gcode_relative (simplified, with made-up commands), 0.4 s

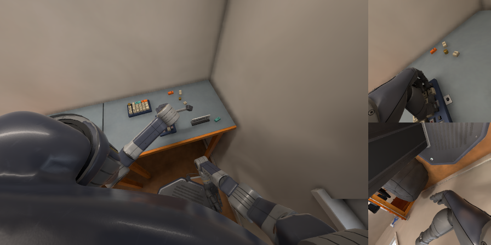R 108 -149 656, -73 -62 27, -19 -19 -96, 96, tips 15 -12 123, 21 106 124, 4 106 125, -13 107 122, -28 104 102. L 446 247 826, 5 4 -100, -76 -65 -6, 8, tips 18 -30 107, 18 -63 108, 7 -43 71, -10 -40 61, -22 -39 56. Base. Camera 96 24 1438, 49 18 -86, 34 -94 0

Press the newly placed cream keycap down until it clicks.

T2 G91 G1 X0.2 Y-0.3 Z9.7 A-2.0 B2.5 C0.0 S8.2
T2 M100 (index) -0.1 0.2 -1.0
T2 M100 (middle) 0.0 0.1 2.0
T2 M100 (ring) 0.1 -0.1 2.8
T2 M100 (little) -0.1 0.4 2.8
